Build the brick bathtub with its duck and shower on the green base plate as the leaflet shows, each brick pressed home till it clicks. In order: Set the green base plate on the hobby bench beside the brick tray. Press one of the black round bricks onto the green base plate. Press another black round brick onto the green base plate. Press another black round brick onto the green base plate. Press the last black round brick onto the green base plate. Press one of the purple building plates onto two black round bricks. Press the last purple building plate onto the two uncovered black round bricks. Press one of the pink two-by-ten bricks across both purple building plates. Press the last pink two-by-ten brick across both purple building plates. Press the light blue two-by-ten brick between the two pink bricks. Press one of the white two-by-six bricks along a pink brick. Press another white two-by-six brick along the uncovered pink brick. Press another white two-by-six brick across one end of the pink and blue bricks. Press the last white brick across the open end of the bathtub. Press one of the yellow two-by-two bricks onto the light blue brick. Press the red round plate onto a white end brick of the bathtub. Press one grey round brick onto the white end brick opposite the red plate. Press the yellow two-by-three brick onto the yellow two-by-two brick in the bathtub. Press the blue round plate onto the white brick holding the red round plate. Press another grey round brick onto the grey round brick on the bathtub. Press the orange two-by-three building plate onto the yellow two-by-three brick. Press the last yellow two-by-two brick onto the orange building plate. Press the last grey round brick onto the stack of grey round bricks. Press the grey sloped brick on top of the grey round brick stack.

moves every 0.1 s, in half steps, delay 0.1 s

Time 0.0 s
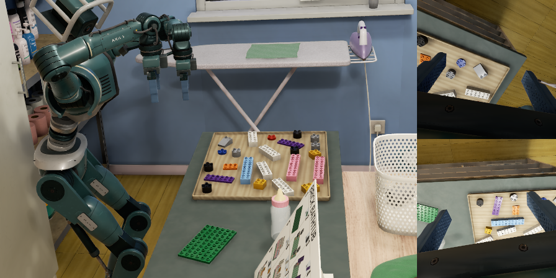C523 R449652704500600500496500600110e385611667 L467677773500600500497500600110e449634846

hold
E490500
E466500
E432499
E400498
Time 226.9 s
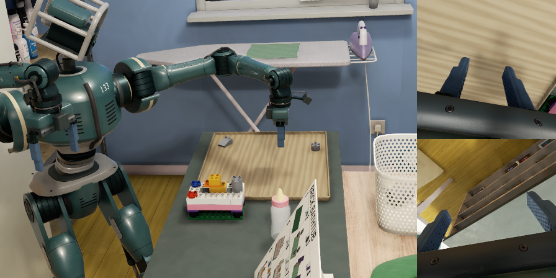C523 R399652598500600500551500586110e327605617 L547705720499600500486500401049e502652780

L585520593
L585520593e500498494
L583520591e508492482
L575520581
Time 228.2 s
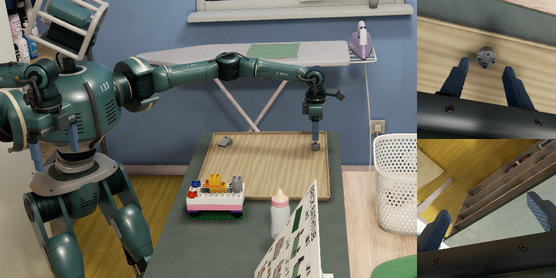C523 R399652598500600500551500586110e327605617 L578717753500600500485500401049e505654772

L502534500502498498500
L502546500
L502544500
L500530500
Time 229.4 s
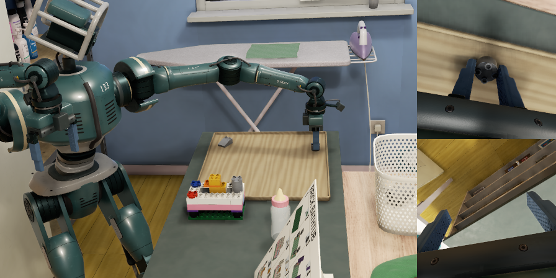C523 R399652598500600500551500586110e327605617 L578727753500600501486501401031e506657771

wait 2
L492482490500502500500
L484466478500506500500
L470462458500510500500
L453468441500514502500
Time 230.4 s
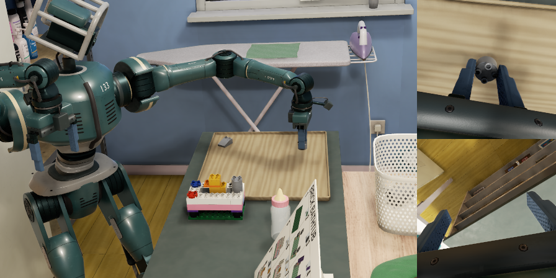C523 R399652598500600500551500586110e327605617 L562715732501600501469501405031e503653779

L421470395498524502500e508486478
L421470395500524502500e512482470
L421468395500524502500e516480458
L421468395500524502500
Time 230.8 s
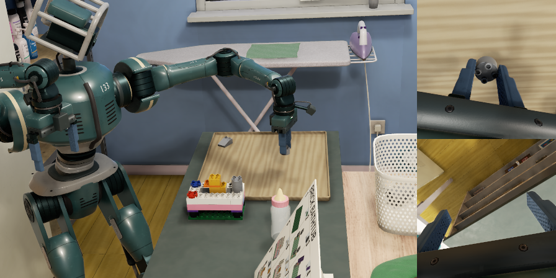C523 R399652598500600500551500586110e327605617 L545708711501600501453501412031e504651776

L421468395500526500500
L421468395500524500500
L421470395500524500500
L421470395498524502500e509472418
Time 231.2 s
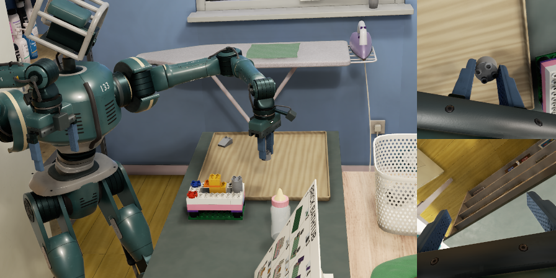C523 R399652598500600500551500586110e327605617 L528702688501600501438501421031e508647763

L423470395498524502500
L425468397500524500500
L435476413500520500500
L447490433500516500500
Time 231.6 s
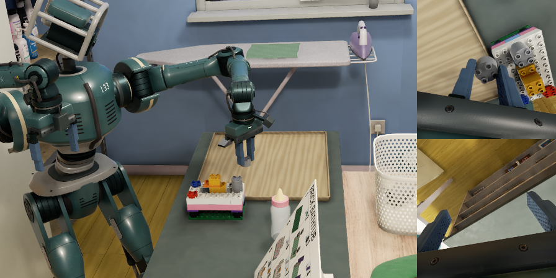C523 R399652598500600500551500586110e327605617 L512695667501600501425501434031e509641745

L465508454498510500500
L480520470498506500500
L492518486
hold
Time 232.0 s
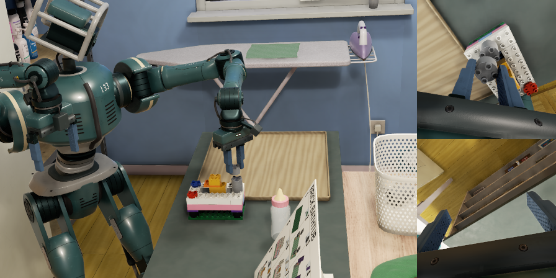C523 R399652598500600500551500586110e327605617 L505697658501600500421501439031e508641734

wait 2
L500500500
hold
L502502496
L506504494
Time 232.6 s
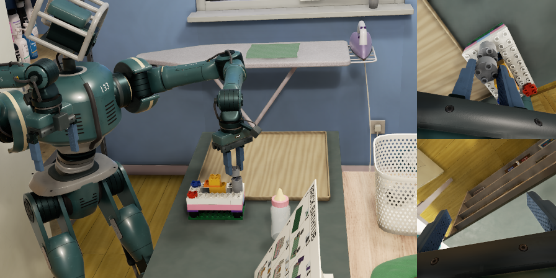C523 R399652598500600500551500586110e327605617 L505698658501600500421501439031e508641734

L508504492
L508506492
L504508496
L502510498
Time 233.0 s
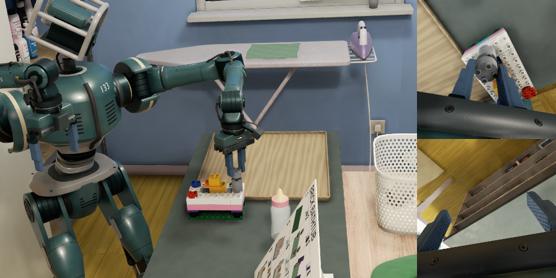C523 R399652598500600500551500586110e327605617 L506699656501600500421501439031e508642732

L500514500
L500518502502500500500
L500524504
L500530504504500502500
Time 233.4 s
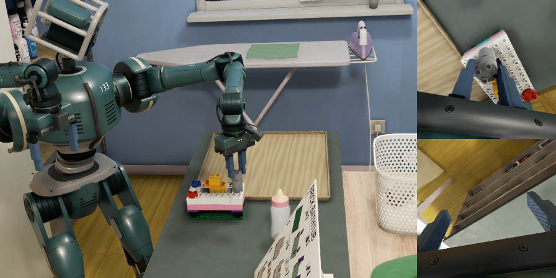C523 R399652598500600500551500586110e327605617 L507700656501600500421501439031e508642732

hold
hold
hold
L500512502502500500500
L500502500500500500500
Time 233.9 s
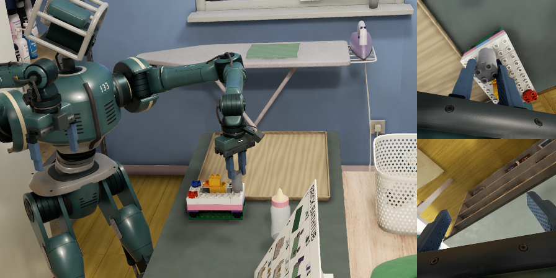C523 R399652598500600500551500586110e327605617 L507701656501600500421501439031e508643732

L500500500
L500500500500500500510
hold
hold
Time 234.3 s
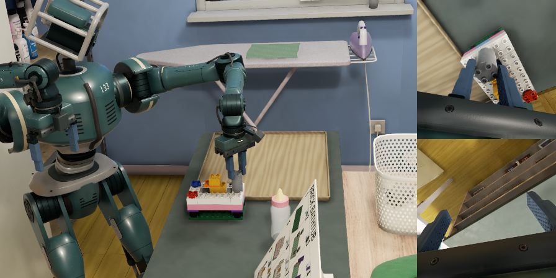C523 R399652598500600500551500586110e327605617 L507701656501600500421501439035e508643732

hold
L500494500
L500472502500502500500
L498450508500504500500e496472508
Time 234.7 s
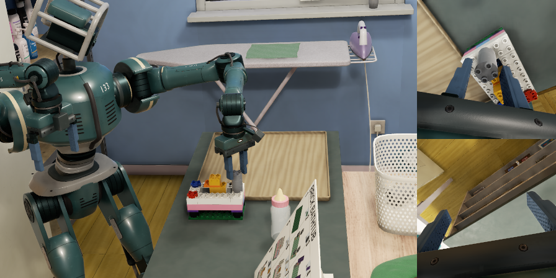C523 R399652598500600500551500586110e327605617 L507700656501600500421501439041e508643732

L496450538500512500500
L495466574500524500509
L495494606500534500500
L493516624500540502500
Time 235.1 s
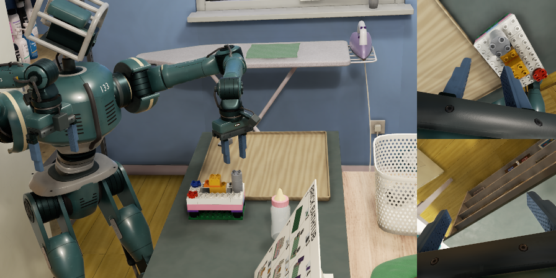C523 R399652597500600500551500586110e327605617 L506691667501600500414501449049e508639740

L493526632500542502500
L492528634500544502500
L492528634500544500500
L492528634502544500500
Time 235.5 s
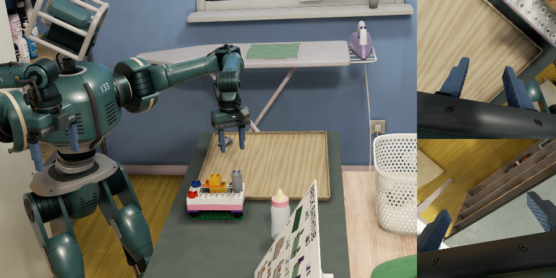C523 R399652598500600500551500586110e327605617 L505696694501600499403500477050e507646767

L492528632502542500500
L492530632500542502500
L492530634500542502500
L494528632502544500500e393556605
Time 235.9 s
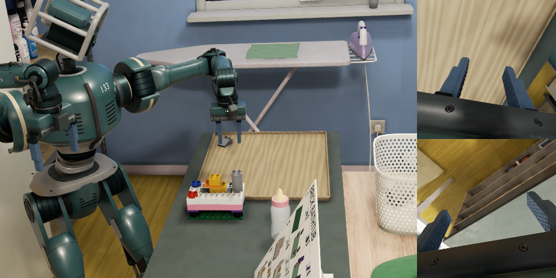C523 R399652598500600500551500586110e327605617 L503702722500600499400501508050e494656794

L492528632502544500500
L491528630500544500500e373534577
L492528634502542500500e367504570
L493526630502542500500e371484555
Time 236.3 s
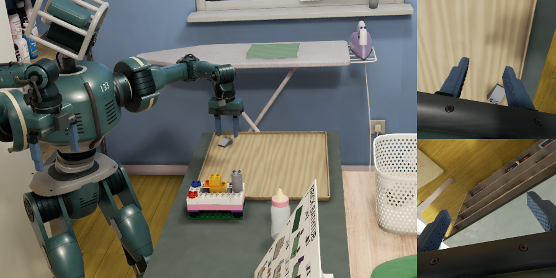C523 R399652598500600500551500586110e327605617 L502708750501600499408501539050e469666814

L493524618502538500500e388488535
L495524598500532500500e412496519
L497528572500524500500e440502509
L499528550502518500500e462504504
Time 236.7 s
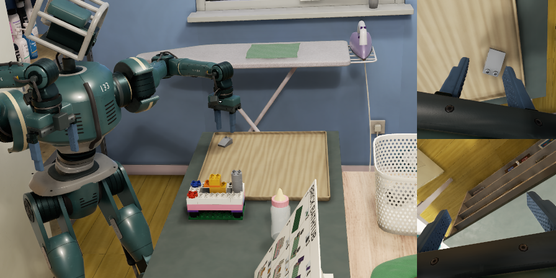C523 R399652598500600500551500586110e327605617 L501713773500600499420501560050e445664822

L498520526e480502502
hold
L500500500500500500500
hold
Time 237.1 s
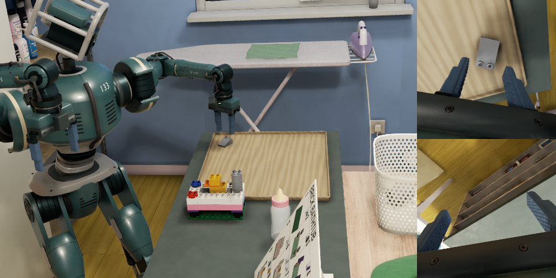C523 R399652598500600500551500586110e327605617 L500716778500600500424500565050e439664823

L502504500
L500522500
L500542500500498500500
L500548500
L500542500e502510498
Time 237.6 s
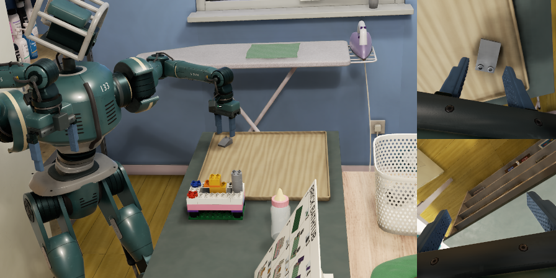C523 R399652598500600500551500586110e327605617 L501721778500600500424500565050e439665823

L500524500
L500508500
hold
L500500502500500500469
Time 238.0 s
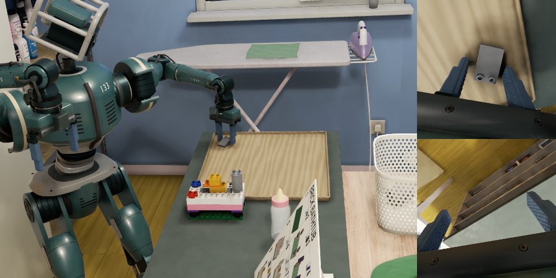C523 R399652598500600500551500586110e327605617 L501727778500600500424500565050e440666823

hold
L500500500
hold
hold
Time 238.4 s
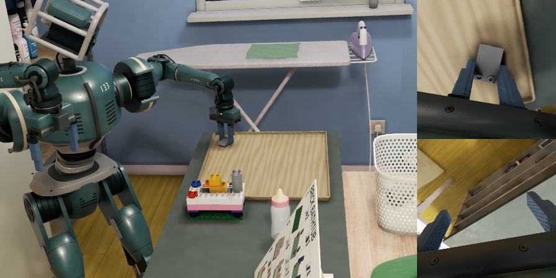C523 R399652598500600500551500586110e327605617 L501727778500600500424500564031e439666823

hold
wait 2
L500482490500502500500
L502466476500506500500
L503460454500510500500e536496496
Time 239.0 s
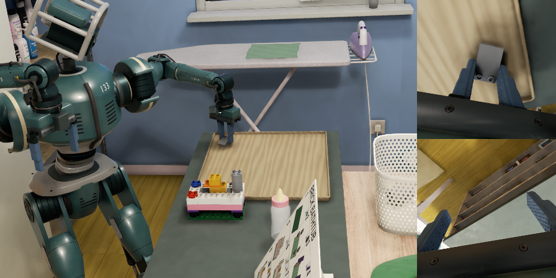C523 R399652598500600500551500586110e327605617 L501724777500600500424500565030e440666823

L505464432500516500500e556500491
L509466408500522500500e584498483
L509466390500526500500e608490471
L509466380500528500500e621488455
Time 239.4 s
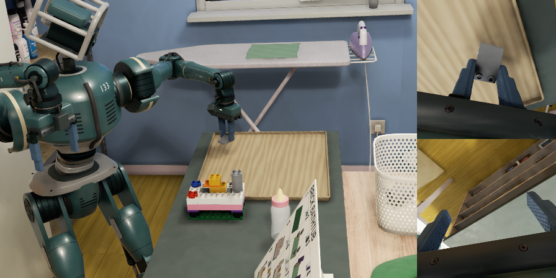C523 R399652598500600500551500586110e327605617 L502716761500600500433500575030e452665821

L509468378500528500500e623486443
L511466380498528500500
L511466380498528500500
L509464380498530500500
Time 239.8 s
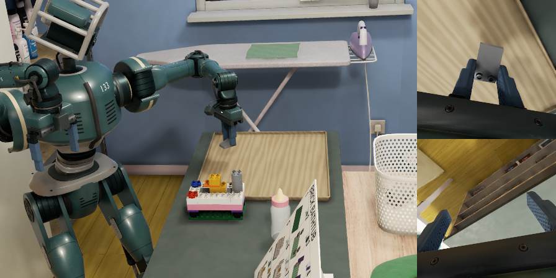C523 R399652598500600500551500586110e327605617 L504709735500600500450500587030e477661809

L509466380500530500500
L509466380500528500500
L509466380498528500500
L511466378498528500500
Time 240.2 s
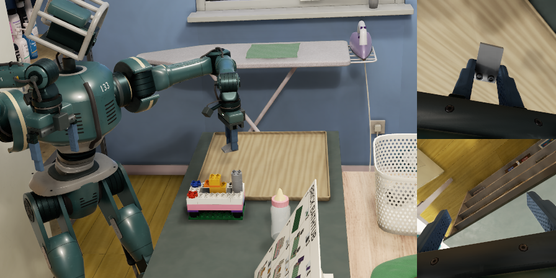C523 R399652598500600500551500586110e327605617 L505702710500600501469499595030e498654788

L511466378498528500500e545466379
L509466380500528500500e533466380
L509466380498530498500e521468382
L509466380498530498500e511472384
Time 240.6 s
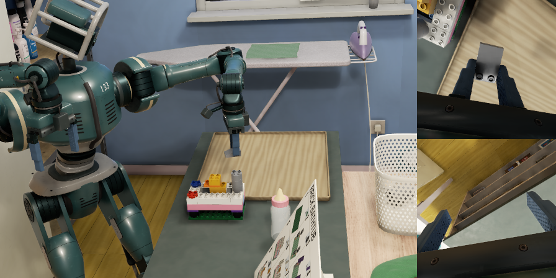C523 R399652598500600500551500586110e327605617 L507695684500600501489499599030e508647763

L511468384498528500500e501474386
L509478400500524500500
L507492422498518498500
L505512450498512498500
